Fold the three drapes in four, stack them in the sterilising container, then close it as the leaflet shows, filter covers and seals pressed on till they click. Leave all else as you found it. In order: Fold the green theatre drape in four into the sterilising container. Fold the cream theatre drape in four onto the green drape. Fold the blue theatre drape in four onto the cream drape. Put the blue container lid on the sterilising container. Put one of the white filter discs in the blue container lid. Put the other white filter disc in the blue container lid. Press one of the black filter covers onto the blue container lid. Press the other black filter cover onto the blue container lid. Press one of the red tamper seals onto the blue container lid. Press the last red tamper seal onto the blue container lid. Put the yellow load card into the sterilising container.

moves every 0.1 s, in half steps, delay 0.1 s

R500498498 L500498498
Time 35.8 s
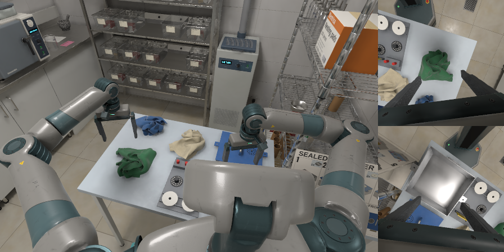C543 R554684389500600500401500483128e637629377 L420681423500600500401500483128e380625348

B500503498
B502511492
B504522484
B506533476
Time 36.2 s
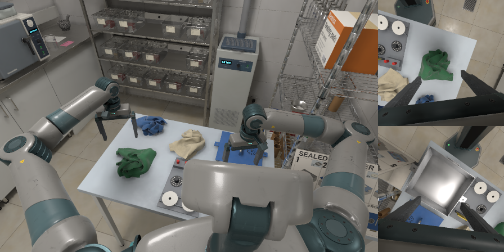C543 R554685389500600500401500485128e636629376 L421680424500600500401500484128e379625349

B507542470
B509551464
B511557458
B513562454
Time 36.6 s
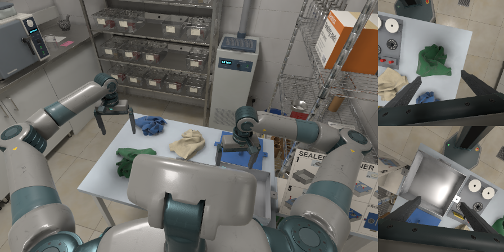C543 R547684386500600500400500492128e628629366 L417681432500600500400500492128e370625361

B513565452
B513567451
B513567451
B513565452
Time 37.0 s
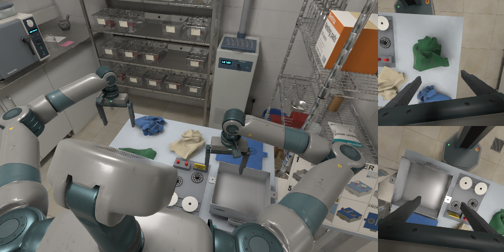C543 R534684381500600500400500508128e614629351 L413681448500600500400500508128e357625382

B512561455
B511555460
B509547466
B507538472
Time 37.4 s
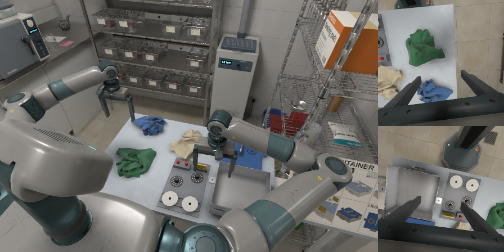C543 R524684380500600500402500520128e598629338 L411681459500600500402500520128e348625404

B505529478
B503518486
B501508494
hold
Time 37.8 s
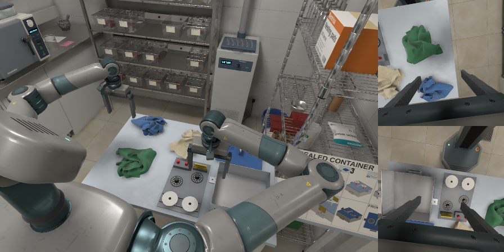C543 R518684379500600500404500526128e589629333 L411681466500600500404500526128e344624415

hold
hold
hold
hold
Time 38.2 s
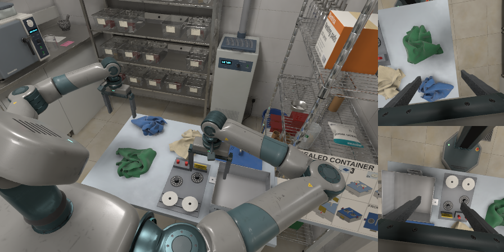C543 R519684379500600500404500526128e589629333 L412681466500600500404500526128e344624415

hold
hold
hold
E502500
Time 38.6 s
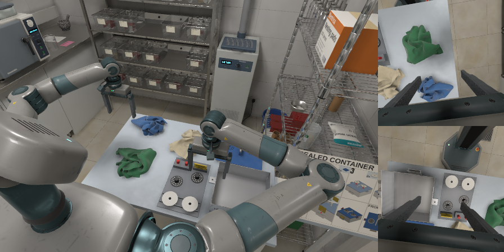C543 R519684379500600500404500526128e589629333 L412681466500600500403500526128e344625415

E519498
E548495
E577491
E592490
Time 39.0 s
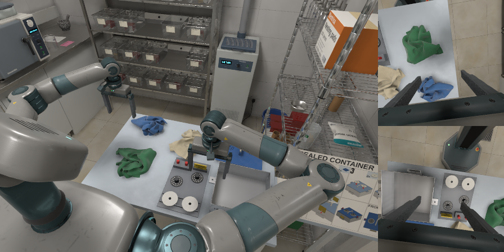C543 R519684379500600500404500526128e589629333 L412681466500600500403500526128e344625415

E584491
E556494
hold
hold
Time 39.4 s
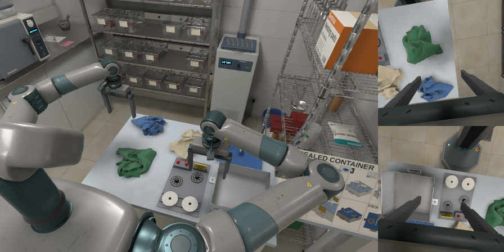C543 R519684379500600500404500526128e589629333 L412681466500600500403500526128e344625415

hold
hold
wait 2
L495518486500486500460
L490536475500472500460
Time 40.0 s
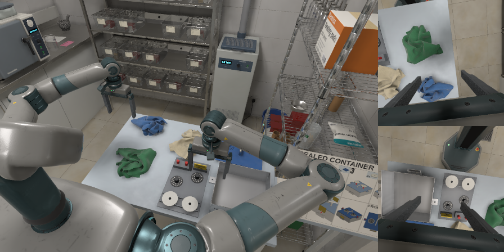C543 R519684379500600500404500526128e589629333 L412681466500600500403500526128e344625415

L485552465500462500460
L484558461500458500468
L484560461500456500500
L484560461500454500500
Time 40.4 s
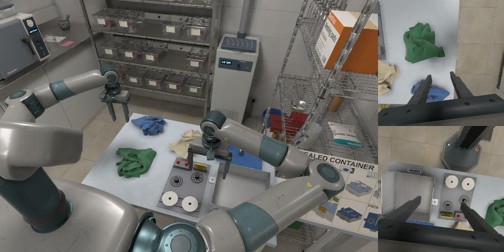C543 R519684379500600500404500526128e589629333 L410689461500600500400500506060e340629414

L484560461500454500500
L484560461500456500500
L484560461500456500500
L484560459500456500500
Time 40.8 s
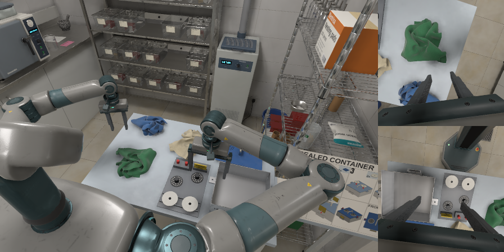C543 R519684379500600500404500526128e589629333 L407699456499600500402499481060e336634411

L486560459500456498500e476528484
L484560461500456500500
L484560461500456500500
L484556463500458500500
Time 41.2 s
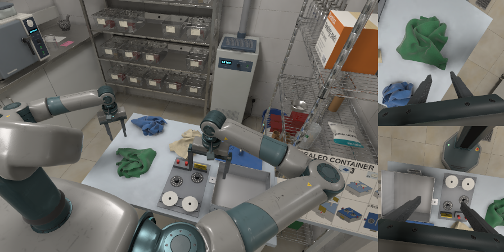C543 R519684379500600500404500526128e589629333 L405709450500600500409500458060e331639409

L489540473500468500500
L494522482
hold
hold
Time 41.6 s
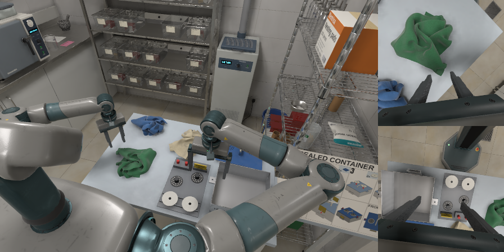C543 R519684379500600500404500526128e589629333 L403715446500600500417500444060e328643406

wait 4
L498496498
hold
L500496496
hold
hold
L500498498
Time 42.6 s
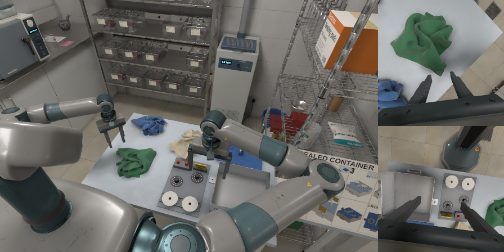C543 R519684379500600500404500526128e589629333 L403715446500600500418500443060e328643406

hold
L500510498
L502530498
L504550498
L506562499
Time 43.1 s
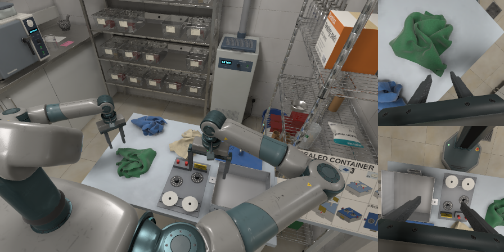C543 R519684379500600500404500526128e589629333 L404718446500600500418500443060e328644406

L506556499
L504536500502500498500
hold
hold
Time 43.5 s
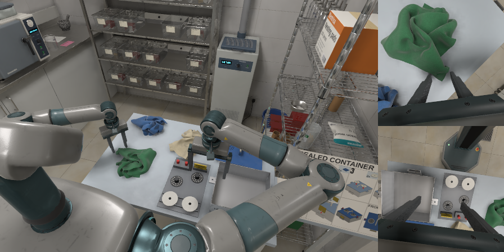C543 R519684379500600500404500526128e589629333 L405726446500600500418500443060e330648406

hold
hold
L500500498
L500502498
L500506498
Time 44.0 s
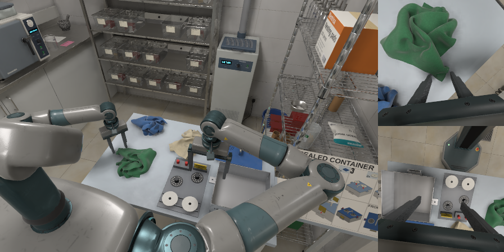C543 R519684379500600500404500526128e589629333 L405726446500600500418501443060e330649405

L500508498
L500510498
L500512498
L498512498
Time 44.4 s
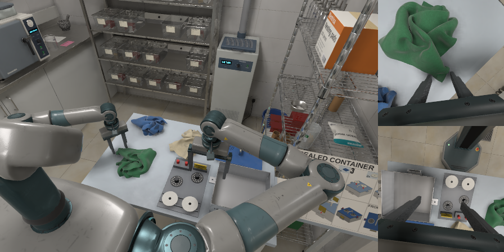C543 R519684379500600500404500526128e589629333 L405728446500600500418501443060e330650405

L498512496
L498510496
L500498498
hold
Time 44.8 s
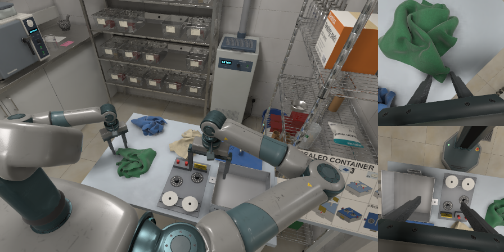C543 R519684379500600500404500526128e589629333 L405729446501600501418501443060e330650405

hold
hold
hold
hold
L498498496
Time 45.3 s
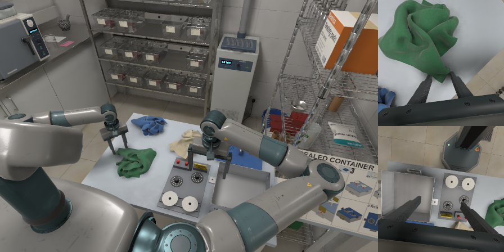C543 R519684379500600500404500526128e589629333 L405729446501600500418501443060e330650405

L498500496
L498502496
L498504498
L500506498
hold
L498506498498500502500
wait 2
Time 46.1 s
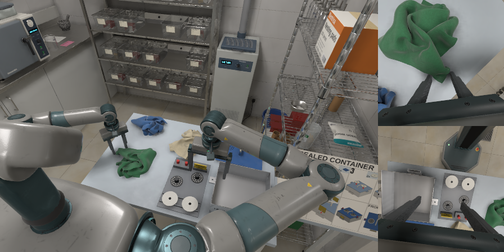C543 R519684379500600500404500526128e589629333 L405729446501600501418501443060e330650405

hold
L498504498500500502493
hold
L498504496500500502493
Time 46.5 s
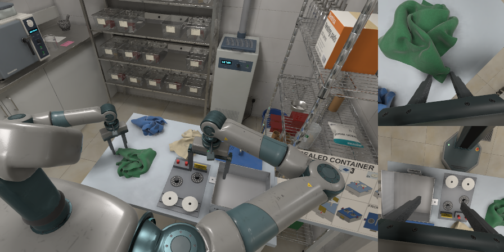C543 R519684379500600500404500526128e589629333 L405729446501600500418501443059e330650405

hold
L498504496500500502493
hold
L498506496500500502493
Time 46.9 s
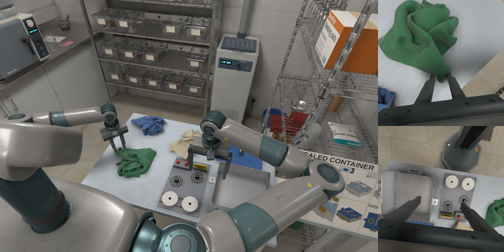C543 R519684379500600500404500526128e589629333 L405729446501600500418501443039e330650405

hold
L498504496498500502493
hold
L498504498498500500493
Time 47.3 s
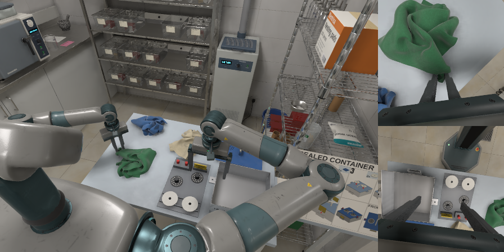C543 R519684379500600500404500526128e589629333 L405729446500600501418501443025e330650405

hold
L498506498500500500493
hold
L498504496500500502496
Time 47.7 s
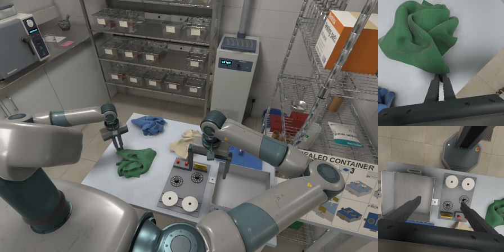C543 R519684379500600500404500526128e589629333 L405729446501600500418500443011e330650405

hold
L498502498500500502497
hold
L498502498500500500500
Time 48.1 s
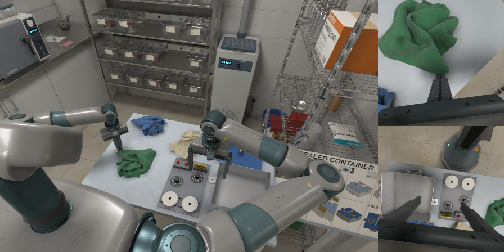C543 R519684379500600500404500526128e589629333 L405729446500600500418500443002e330651405

hold
L498504498
L498504498500500500504
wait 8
L498478496
L496454496
L496430496
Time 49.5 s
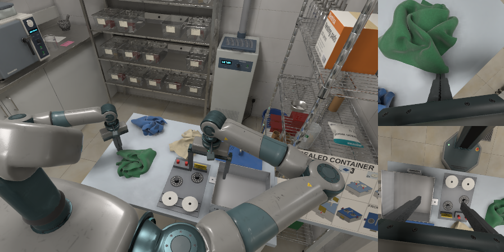C543 R519684379500600500404500526128e589629333 L404728445500600500418500443003e330651405

L496420496
L498418496
L498418496
L503412494
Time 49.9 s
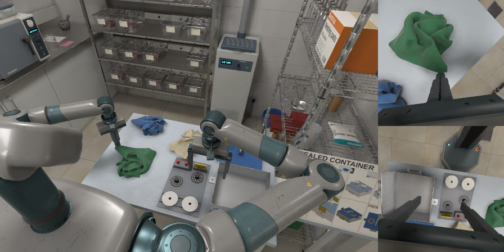C543 R519684379500600500404500526128e589629333 L404716445500600500418500443003e328646406

L507404489e503452512
L511398485
L512394483
L512394483
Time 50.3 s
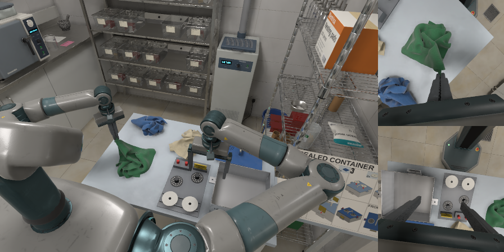C543 R519684379500600500404500526128e589629333 L405701444500600500418500443003e328639407

L515394485
L515394485
L514394483
L514392483e517440512
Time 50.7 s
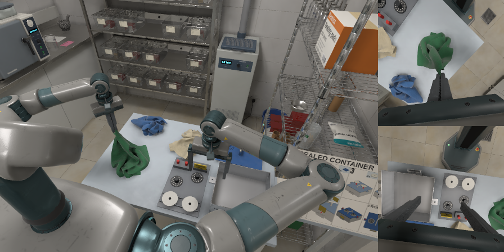C543 R519684379500600500404500526128e589629333 L407687442500600500418500443003e329631409

Re498504502 L514394483e517424510
L512392483e515414507
L512394483e514404503
L512394483e516406500
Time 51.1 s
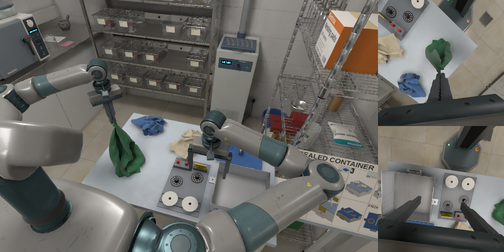C543 R519684379500600500404500526128e589629333 L409668439500600500418500443003e331620410

L514394483e520404498
L514394483e518410494
L514394483e519406490
L512392483e523412490
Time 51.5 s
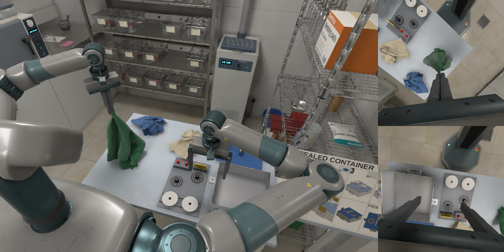C543 R519684379500600500404500526128e589629333 L412651437500600500418500443003e333605410

L513398485e521418488
L509426487e517442490
L505458491
hold
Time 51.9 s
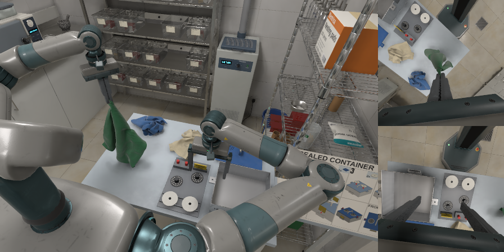C543 R519684379500600500404500526128e589629333 L414637435500600500418500443003e336592408

hold
hold
hold
hold
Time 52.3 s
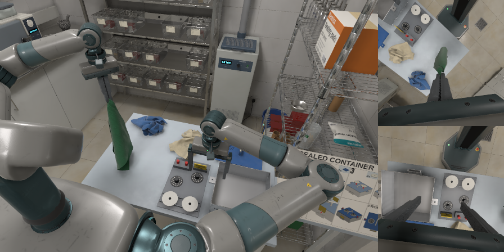C543 R519684379500600500404500526128e589629333 L414636435500600500418500443003e336590407

hold
hold
hold
hold
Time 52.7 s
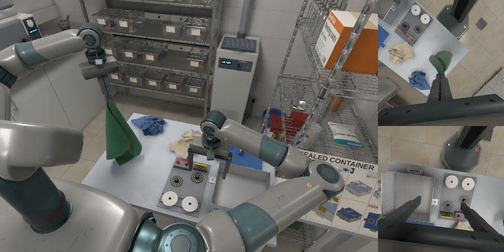C543 R519684379500600500404500526128e589629333 L414636435500600500418500443003e336590407

hold
hold
hold
hold
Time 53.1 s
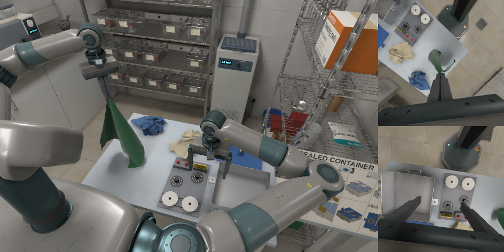C543 R519684379500600500404500526128e589629333 L414636435500600500418500443003e336590407

hold
hold
hold
hold
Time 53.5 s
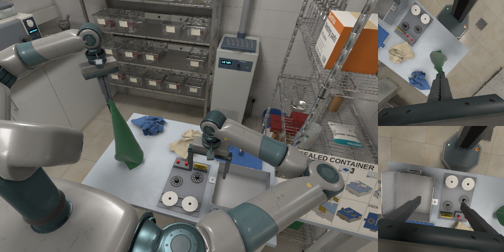C543 R519684379500600500404500526128e589629333 L414636435500600500418500443003e336590407

hold
hold
hold
hold
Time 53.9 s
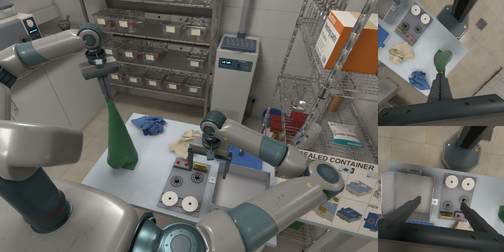C543 R519684379500600500404500526128e589629333 L414636435500600500418500443003e336590407

hold
hold
hold
hold
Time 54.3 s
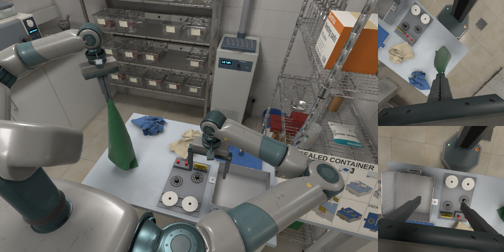C543 R519684379500600500404500526128e589629333 L414636435500600500418500443003e336590407

hold
hold
hold
hold
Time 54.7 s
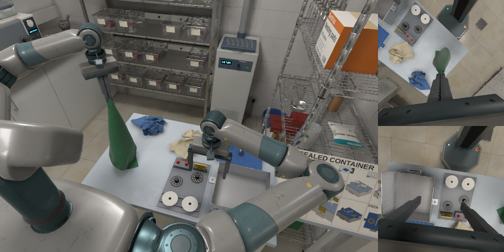C543 R519684379500600500404500526128e589629333 L414636435500600500418500443003e336590407

hold
hold
hold
hold
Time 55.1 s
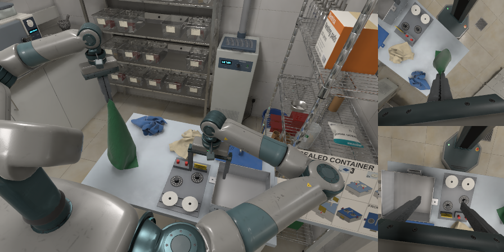C543 R519684379500600500404500526128e589629333 L414636435500600500418500443003e336590407

hold
hold
hold
hold
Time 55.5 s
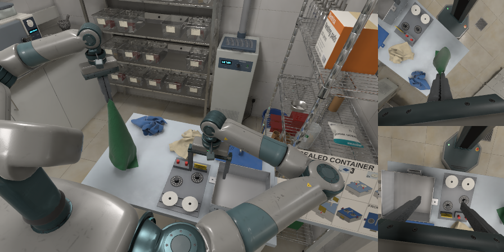C543 R519684379500600500404500526128e589629333 L414636435500600500418500443003e336590407

hold
hold
hold
hold
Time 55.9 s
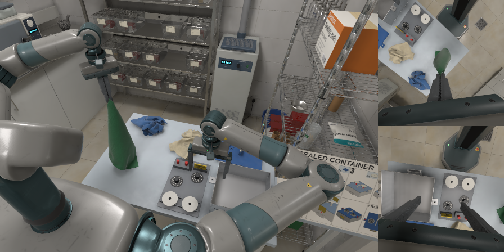C543 R519684379500600500404500526128e589629333 L414636435500600500418500443003e336590407

hold
hold
hold
hold
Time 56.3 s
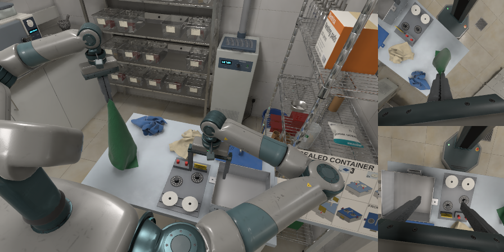C543 R519684379500600500404500526128e589629333 L414636435500600500418500443003e336590407

hold
hold
hold
hold
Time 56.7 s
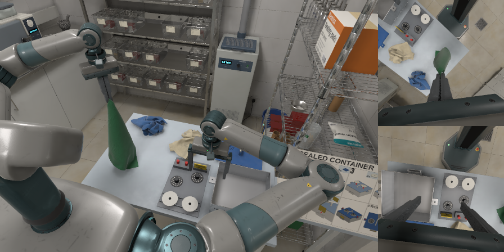C543 R519684379500600500404500526128e589629333 L414636435500600500418500443003e336590407

hold
hold
hold
hold
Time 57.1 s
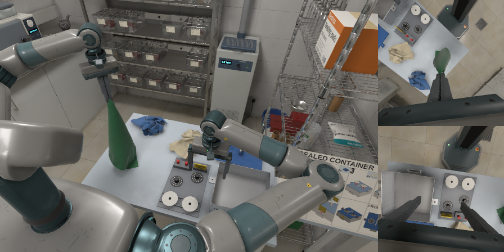C543 R519684379500600500404500526128e589629333 L414636435500600500418500443003e336590407

hold
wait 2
R488498503497508506460 L500494498500514500500
R477498508491514515460 L500490496500528500500e504488498
R465498511488520521460 L500486496500538500500e503478494
